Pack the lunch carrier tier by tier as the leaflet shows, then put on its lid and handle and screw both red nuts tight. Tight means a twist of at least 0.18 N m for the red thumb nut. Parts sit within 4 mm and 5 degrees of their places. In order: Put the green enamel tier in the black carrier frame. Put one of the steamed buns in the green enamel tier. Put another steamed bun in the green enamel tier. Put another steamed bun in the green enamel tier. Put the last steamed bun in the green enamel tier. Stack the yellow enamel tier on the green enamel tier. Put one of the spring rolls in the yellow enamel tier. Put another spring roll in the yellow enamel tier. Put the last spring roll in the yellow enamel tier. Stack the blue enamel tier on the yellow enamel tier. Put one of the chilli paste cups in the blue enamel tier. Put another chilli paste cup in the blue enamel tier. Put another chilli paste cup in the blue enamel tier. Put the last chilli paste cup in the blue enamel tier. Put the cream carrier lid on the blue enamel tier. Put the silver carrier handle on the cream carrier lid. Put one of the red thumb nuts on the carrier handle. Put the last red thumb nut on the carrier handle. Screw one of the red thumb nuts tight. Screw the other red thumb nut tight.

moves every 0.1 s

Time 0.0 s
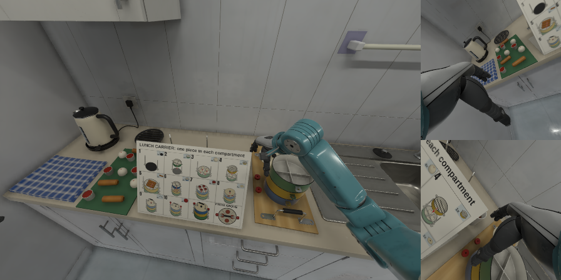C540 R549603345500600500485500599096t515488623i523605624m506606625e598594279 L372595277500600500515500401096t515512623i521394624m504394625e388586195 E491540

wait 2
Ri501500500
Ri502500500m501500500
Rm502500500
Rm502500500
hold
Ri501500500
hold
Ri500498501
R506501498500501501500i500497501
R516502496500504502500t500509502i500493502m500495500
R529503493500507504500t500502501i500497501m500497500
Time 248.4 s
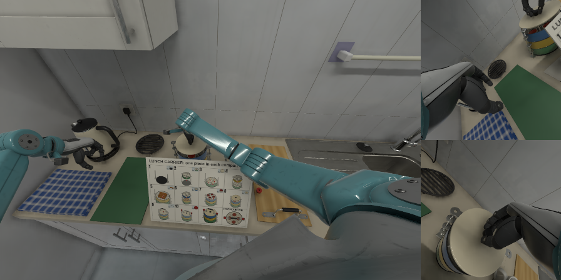C544 R479627382499600500499500600017t515529625i524560625m507562625e538588314 L392614342500600500483500401030t515484624i515422625m506456574e397578249 E474545

R500501500
hold
hold
hold
R500500499500501499500
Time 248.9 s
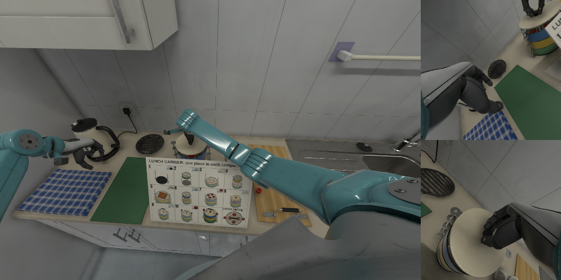C544 R479628382499600500499500600017t515529625i524560625m507562625e539589313 L392614342500600500483500401030t515484624i515422625m506456574e397578249 E474545

hold
R500501500
R500501500
R500501500
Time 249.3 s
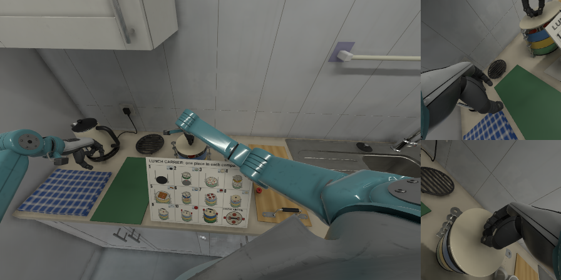C544 R479628382500600500500500600017t515529625i524560625m507562625e538588313 L392614342500600500483500401030t515484624i515422625m506456574e397578249 E474545

R500502500
R500503500
R500503499
hold
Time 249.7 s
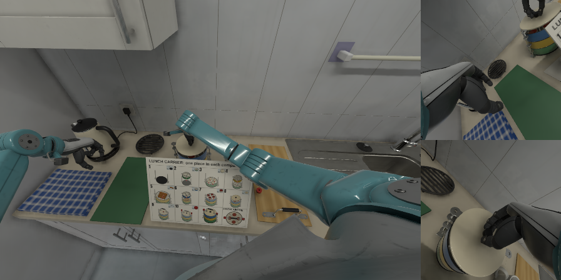C544 R479629382500600500500500600017t515529625i524560625m507562625e538589313 L392614342500600500483500401030t515484624i515422625m506456574e397578249 E474545

R500500500
hold
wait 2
R500504500
R500508500
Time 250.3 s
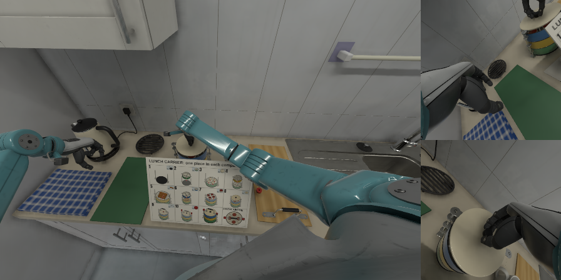C544 R479630382500600500500500600017t515529625i524560625m507562625e538589313 L392614342500600500483500401030t515484624i515422625m506456574e397578249 E474545

R499511500
R500510500t502506499i499497500m500498500
R500506500t501502500i500499500m500499500
Rt500499500i500500499m500501500
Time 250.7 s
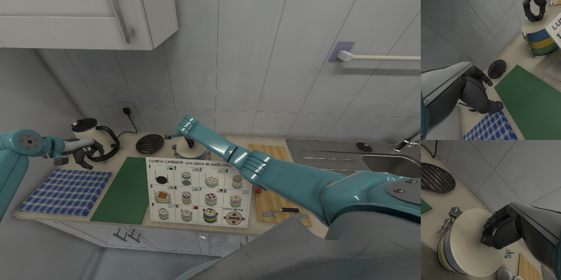C544 R479634382500600500500500600017t516529625i524560626m507562626e538590312 L392614342500600500483500401030t515484624i515422625m506456574e397578249 E474545

R500500500i500501499
Rt500498500i500502500m500502500
Rt500498500i500503500m500503500
Rt500495500i500507500m500506500
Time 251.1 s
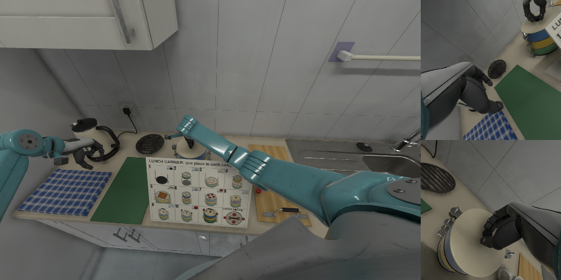C544 R479634382500600500500500600022t515526625i525562625m507564625e538590312 L392614342500600500483500401030t515484624i515422625m506456574e397578249 E474545

Ri500509500m500507500
hold
Ri499504500
hold
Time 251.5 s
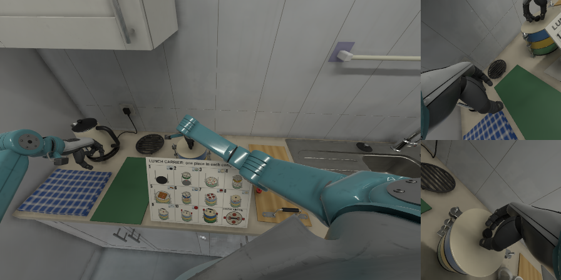C544 R479634382500600500500500600034t515522625i524571625m507571625e538590312 L392614342500600500483500401030t515484624i515422625m506456574e397578249 E474545

hold
R500498500
R501489500
R504478499t500502500i500498500m499499500
R517475498
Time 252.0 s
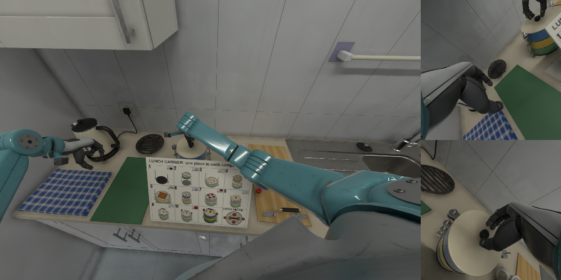C544 R480629382500600500500500600033t515522625i524571625m507571625e539589313 L392614342500600500483500401030t515484624i515422625m506456574e397578249 E474545

R533479497499500500500
R547489496e542507501
R553498495498501499500
R556503494
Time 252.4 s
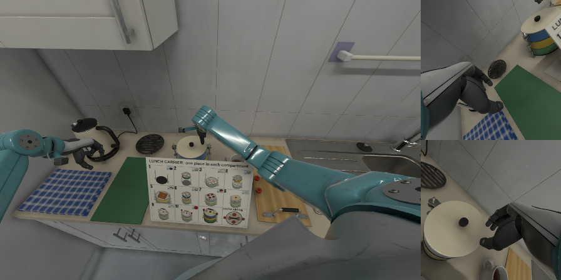C544 R497624380500600499500501600031t515524625i524570625m506570625e554592313 L392614342500600500483500401030t515484624i515422625m506456574e397578249 E474545

R555504494
R555504494499501500500
R555504494498501500500
R555504495
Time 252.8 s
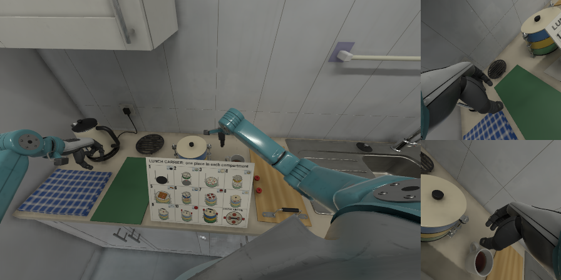C544 R520626377500600497501503600031t515524625i524569625m506570625e574594307 L392614342501600500483500401030t515484624i515422625m506456574e397578249 E474545

R555503495
R555503494498501500500
R555504494e545486483
R555504494
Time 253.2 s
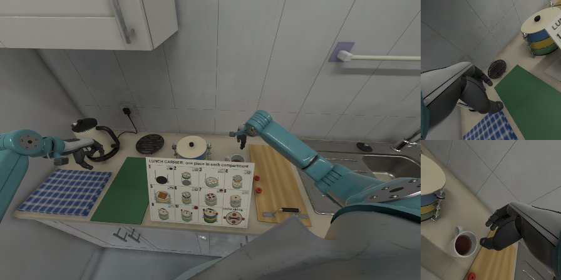C544 R543627374500600496502504600031t515524625i524569625m506570625e592591300 L392614342501600500483500401030t515484624i515422625m506456574e397578249 E474545

R555504493499501500500
R554505489498501500500
R552506484
R548508476499501499500
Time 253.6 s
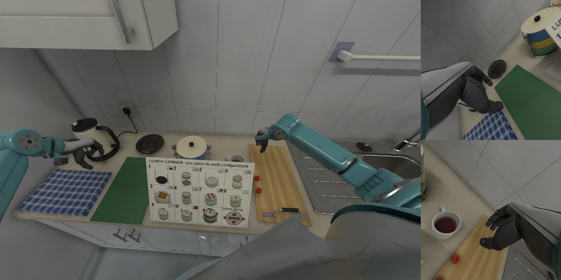C544 R565629370499600494503506600031t515524625i524569625m506570625e609582289 L392614342501600500483500401030t515484624i515422625m506456574e397578249 E474545

R543509469
R536511461498501500500
R529513455498501500500
R521514451
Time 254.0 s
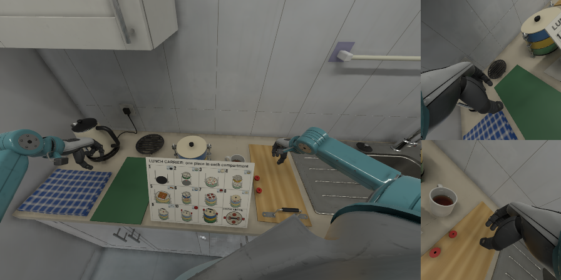C544 R580633354499600493504507600031t515524625i524569625m506570625e619577272 L392614342501600500483500401030t515484624i515422625m506456574e397578249 E474545

R514514448498501499500
R509514447
R506514446
R505513446499501500500
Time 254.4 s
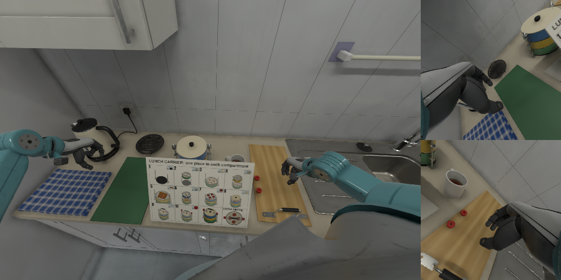C544 R584639332499600492505508600031t515524625i524569625m506570625e619578249 L392614342501600500483500401030t515484624i515422625m506456574e397578249 E474545

R505514447e484501442
R504519454e480502449
R503523463499500500500e482501462
R501524477
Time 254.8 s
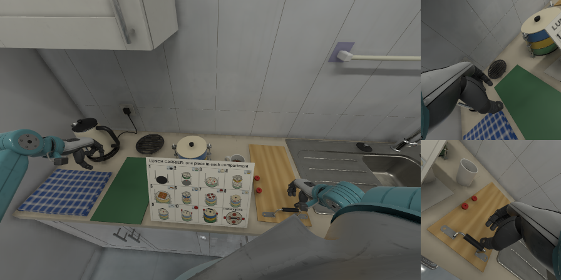C544 R586646313499600491506509599031t515524625i524569625m506570625e613578228 L392614342500600500483500401030t515484624i515422625m506456574e397578249 E474545

R501522490
R500514497
hold
R500501500
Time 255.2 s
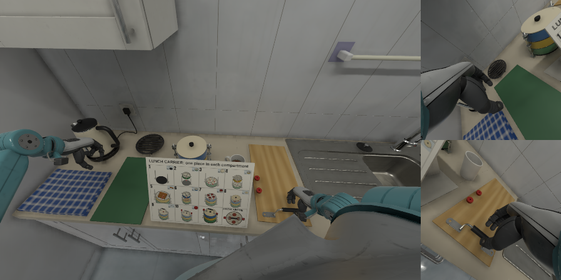C544 R586652310499600490506510599031t515524625i524569625m506570625e610579226 L392614342500600500483500401030t515484624i515422625m506456574e397578249 E474545

R500500501
hold
R500504500
R500512500
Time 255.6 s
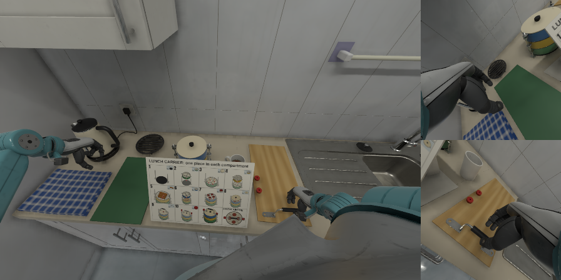C544 R586653310499600490505510599031t515524625i524569625m506570625e610579226 L392614342500600500483500401030t515484624i515422625m506456574e397578249 E474545

R500517500
R500518500
R500514500
hold
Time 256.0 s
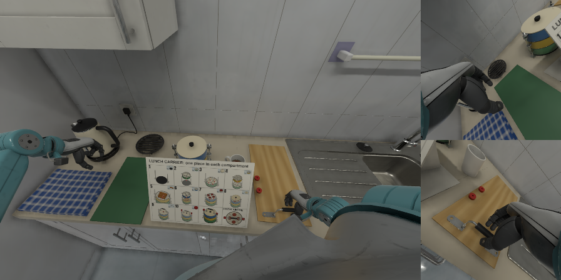C544 R586659310499600490506510599031t515524625i524569625m506570625e608583227 L392614342500600500483500401030t515484624i515422625m506456574e397578249 E474545

hold
hold
Rt500506499i500496500m500495500
hold
Rt500506500i500496500m500495500
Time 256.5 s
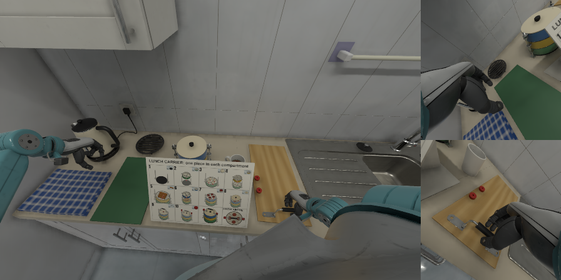C544 R586660310499600490506510599023t515528624i524567625m506567625e608583227 L392614342500600500483500401030t515484624i515422625m506456574e397578249 E474545

Ri500496500m500495500
Rt500503500i500496500m500495500
Rt500504500i500496500m500495500
Rt500505500i500496500m500495500
